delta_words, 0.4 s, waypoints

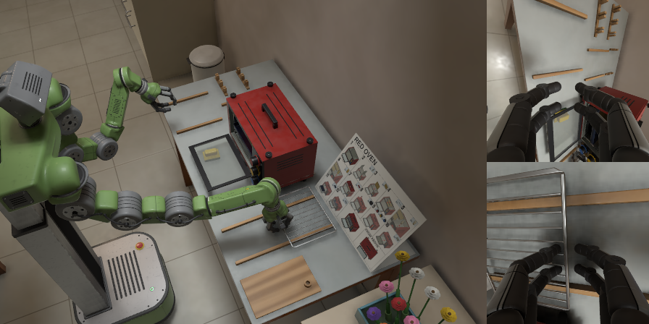R 77 1432 870, 19 98 8, -91 21 -36, 20, tips 19 -18 147, 18 18 147, -18 18 147, -18 -18 146. L -381 1264 1396, 57 79 23, 73 -62 30, 20, tips 18 18 146, 18 -18 146, -18 -18 146, -18 18 146. Base. Camera 1442, -3 77 64, 100 5 0

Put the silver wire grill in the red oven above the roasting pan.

R down 3 tipaway 0 close 4t500503500i500497500m500497500r500502501 L right 1 down 1 open 4t500503500i500497500m500496500r500503500 B500500500
